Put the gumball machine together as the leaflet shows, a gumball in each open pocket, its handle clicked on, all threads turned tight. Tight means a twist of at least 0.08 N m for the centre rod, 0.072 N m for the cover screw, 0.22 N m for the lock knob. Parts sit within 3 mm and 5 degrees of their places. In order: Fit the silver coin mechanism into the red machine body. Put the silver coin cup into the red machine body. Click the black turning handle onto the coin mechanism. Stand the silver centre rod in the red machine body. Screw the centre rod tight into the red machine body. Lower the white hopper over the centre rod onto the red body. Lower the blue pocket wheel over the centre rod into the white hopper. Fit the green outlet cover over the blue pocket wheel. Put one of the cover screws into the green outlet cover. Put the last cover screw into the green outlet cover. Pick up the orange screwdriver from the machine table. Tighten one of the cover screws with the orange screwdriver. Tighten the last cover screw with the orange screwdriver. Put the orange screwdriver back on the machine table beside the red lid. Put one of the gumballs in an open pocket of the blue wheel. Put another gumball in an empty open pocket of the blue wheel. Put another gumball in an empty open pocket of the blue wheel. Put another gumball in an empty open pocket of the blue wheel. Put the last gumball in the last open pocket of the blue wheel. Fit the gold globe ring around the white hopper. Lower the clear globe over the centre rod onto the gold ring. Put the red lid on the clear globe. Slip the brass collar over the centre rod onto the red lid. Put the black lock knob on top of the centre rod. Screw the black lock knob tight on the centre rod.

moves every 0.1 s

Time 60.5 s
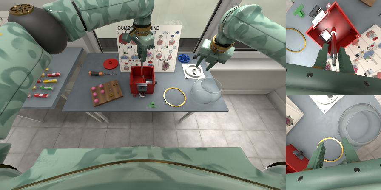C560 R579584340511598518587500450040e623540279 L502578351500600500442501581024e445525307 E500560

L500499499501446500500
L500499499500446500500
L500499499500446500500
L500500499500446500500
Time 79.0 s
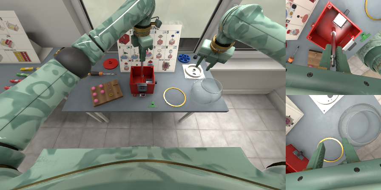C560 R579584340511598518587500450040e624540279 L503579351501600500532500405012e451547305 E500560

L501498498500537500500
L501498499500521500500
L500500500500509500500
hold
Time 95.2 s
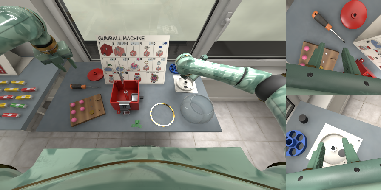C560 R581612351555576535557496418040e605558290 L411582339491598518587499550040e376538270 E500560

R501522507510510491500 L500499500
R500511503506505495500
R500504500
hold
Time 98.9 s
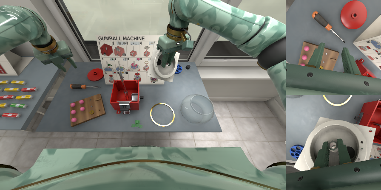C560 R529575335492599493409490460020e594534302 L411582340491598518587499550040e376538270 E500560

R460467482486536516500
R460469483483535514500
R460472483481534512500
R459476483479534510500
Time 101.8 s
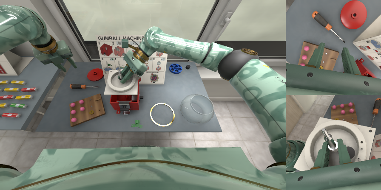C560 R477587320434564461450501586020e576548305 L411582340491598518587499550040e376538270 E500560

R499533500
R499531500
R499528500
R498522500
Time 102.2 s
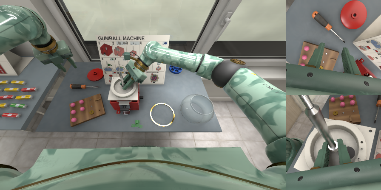C560 R477599320434564461450501586020e574555303 L411582340491598518587499550040e376538270 E500560

R499515500
R499511500
R499509500
R499507501
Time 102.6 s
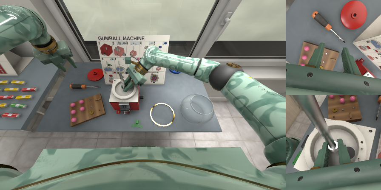C560 R477604320434564461450501586020e573558303 L411582340491598518587499550040e376538270 E500560

hold
hold
hold
R499501500
R499498500
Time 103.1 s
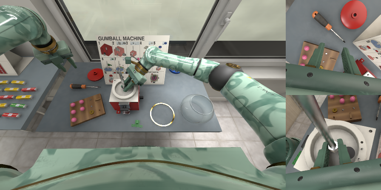C560 R477604320434564461450501586020e573558303 L411582340491598518587499550040e376538270 E500560

hold
hold
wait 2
R500497500
R500497499501500501500
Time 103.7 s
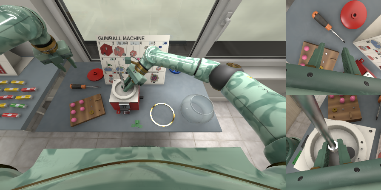C560 R477604320434564461450501586020e574558302 L411582340491598518587499550040e376538270 E500560

R501497499
R501498499500500501500
R501500500
R501502500
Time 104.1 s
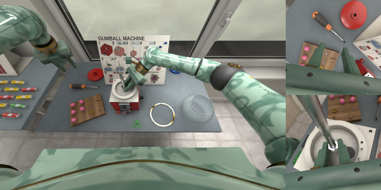C560 R477604320433564461450500586020e574558302 L411582340491598518587499550040e376538270 E500560

R501503499
R501503499
R500504499
R500499500500500500500
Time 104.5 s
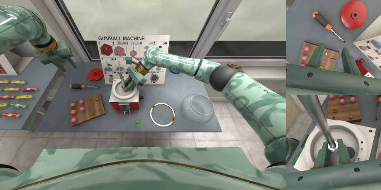C560 R477604320433563461450500586020e574559302 L411582340491598518587499550040e376538270 E500560

R500497500
hold
hold
hold
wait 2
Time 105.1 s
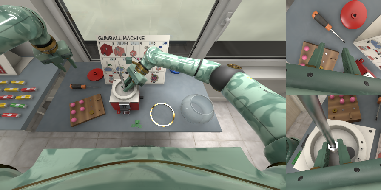C560 R477604320433563461450500586020e574559302 L411582340491598518587499550040e376538270 E500560

R501498499500501500500
hold
R501499499500501500500
R501500499
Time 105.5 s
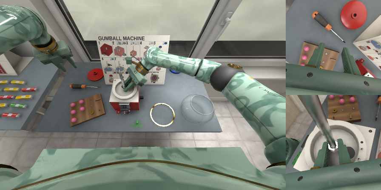C560 R477604320433563462450500587020e575559302 L411582340491598518587499550040e376538270 E500560

R501502499
R501503499
R501503499
R501503499
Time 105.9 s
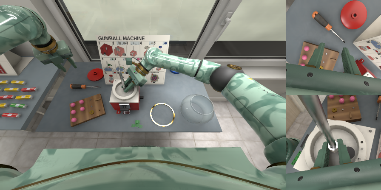C560 R477605320433563462450500587020e575559302 L411582340491598518587499550040e376538270 E500560

R501503499
R501503499501501500500
R501499499500500500500
hold
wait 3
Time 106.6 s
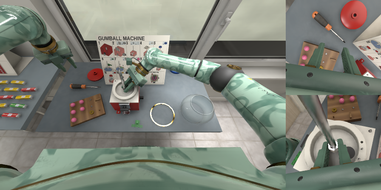C560 R477605320433563462451500587020e575559302 L411582340491598518587499550040e376538270 E500560

hold
R500500499501501500510
hold
hold
R501499500
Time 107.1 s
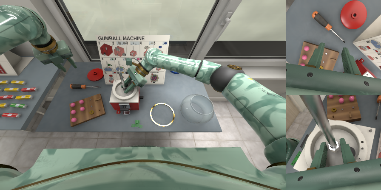C560 R477605320432563463451499587030e575560302 L411582340491598518587499550040e376538270 E500560

hold
hold
hold
R507490503
R516480508501499500524
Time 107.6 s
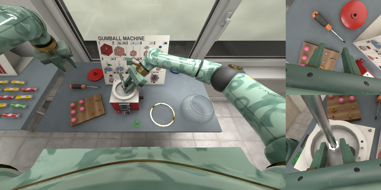C560 R478604320432563463451500587030e576559302 L411582340491598518587499550040e376538270 E500560

R528476514510495501500
R535480517520489502500
R539489518529484502500
R538496517533481502500
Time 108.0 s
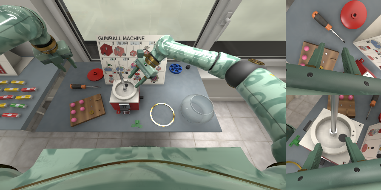C560 R492596327435570471441478577054e586553301 L411582340491598518587499550040e376538270 E500560

R538501517535479501500
R537503517535477499500
R536504516533477497500
R535504515532476496500
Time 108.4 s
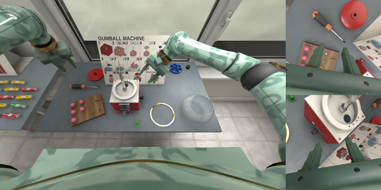C560 R505597333441580487424451542054e597553297 L411582340491598518587499550040e376538270 E500560

R535505515532475494500
R534505515531474493500
R534505516530474491500
R534505516529473489500
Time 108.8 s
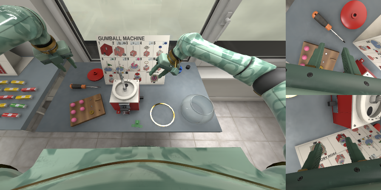C560 R522599341451587507414453481054e605554292 L411582340491598518587499550040e376538270 E500560

R532505516528473488500
R531505517527472487500
R530506517526472485500
R529506518525472484500
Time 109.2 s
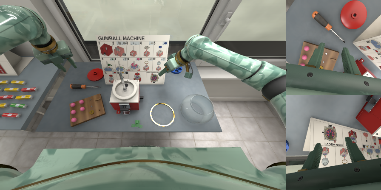C560 R535602348461589523426485435054e611555287 L411582340491598518587499550040e376538270 E500560

R528506519524472483500
R526507519522472482500
R525507521522471480500
R523507521521471479500
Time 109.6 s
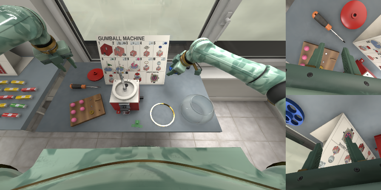C560 R546605356471588538460525412054e614556284 L411582340491598518587499550040e376538270 E500560

R521508521520472478500
R520508521519472477500
R520508522518472476500e501498500
R518507522517473475500
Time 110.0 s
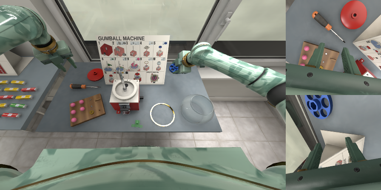C560 R555608365480584551511554416054e614556284 L411582340491598518587499550040e376538270 E500560

R517507522516473474500
R515508522515473473500
R514508522514473473500
R513508522514474472500
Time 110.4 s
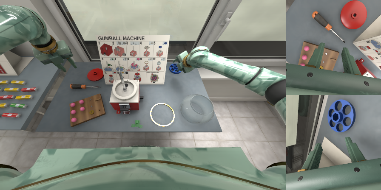C560 R561612375488577562561555443054e613556285 L411582340491598518587499550040e376538270 E500560

R512508523513474471500
R512508523512474470500
R512508523511475469500
R511509522510476470500
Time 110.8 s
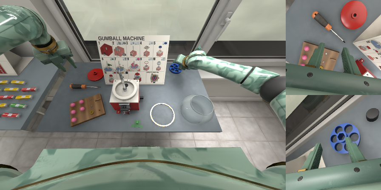C560 R567615384495570571594528480054e609556288 L411582340491598518587499550040e376538270 E500560

R509507519509480474500
R507505514507485481500
R504502507504491489500
hold
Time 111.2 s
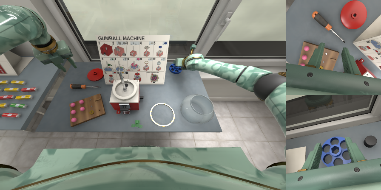C560 R570618390497564577600500504054e606556290 L411582340491598518587499550040e376538270 E500560

R500499500
hold
R500501500
R500507500
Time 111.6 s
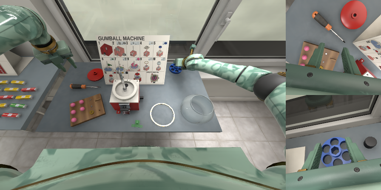C560 R570618391497564577600499505054e606556290 L411582340491598518587499550040e376538270 E500560

R499515500500501501500
R498520500
R498520500
R500517500
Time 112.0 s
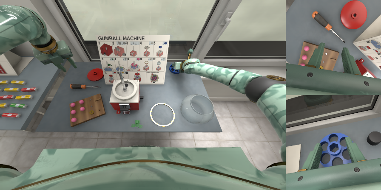C560 R569626391497564577600500504054e603560291 L411582340491598518587499550040e376538270 E500560

R500515499
R500508499
R500503499
hold
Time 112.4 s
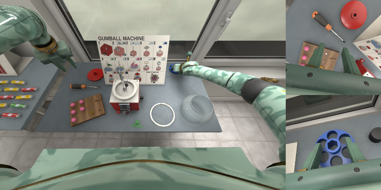C560 R569629391497564577600500504054e601563291 L411582340491598518587499550040e376538270 E500560

R500499500500500500460
R500499500500500500460
R500499500500500500460
R500499499500500500490
R500499499500500500490
R500499500500500500490
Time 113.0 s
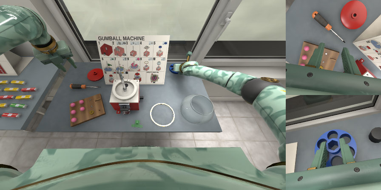C560 R569629391497564577600500504028e601562291 L411582340491598518587499550040e376538270 E500560

hold
hold
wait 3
R500487498
R499473496500499500500
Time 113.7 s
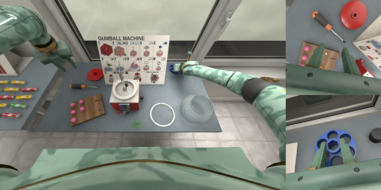C560 R569629391497564577600500504028e602562291 L411582340491598518587499550040e376538270 E500560

R496462487500497500500
R492458476500494500500
R489456466500492500500
R487457462500491501500
